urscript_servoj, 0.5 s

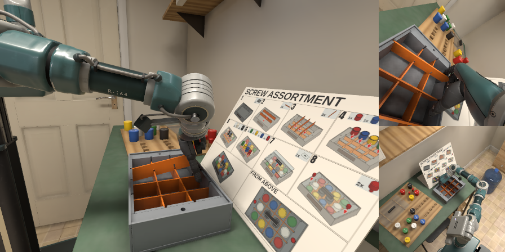R joints 57 79 -68 67 131 -71 -107, 485 -483 940, 23 -1 -97, 20 98 4, 67, tips 15 -12 123, 15 97 126, 6 44 74, -10 40 66, -22 39 60. Torso joints 738. Base. Camera 284 -881 1162, 42 88 -25, 91 -42 3
servoj([0.9910, 1.3712, -1.1889, 1.1633, 2.2801, -1.2426, -1.8746])
rq_move(76)
set_thumb([0.015, -0.012, 0.123])
set_index([0.015, 0.097, 0.126])
set_middle([0.006, 0.044, 0.074])
set_ring([-0.010, 0.040, 0.066])
set_little([-0.022, 0.039, 0.060])
set_torso([0.738])
set_base([0.000, 0.000, 0.0000])

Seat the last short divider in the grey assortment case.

servoj([0.9826, 1.3432, -1.2016, 1.1375, 2.2521, -1.2299, -1.8705])
set_thumb([0.015, -0.012, 0.124])
set_index([0.014, 0.095, 0.126])
set_middle([0.006, 0.043, 0.076])
set_ring([-0.010, 0.040, 0.065])
set_little([-0.021, 0.039, 0.059])
set_torso([0.737])
set_base([0.000, 0.000, 0.0001])
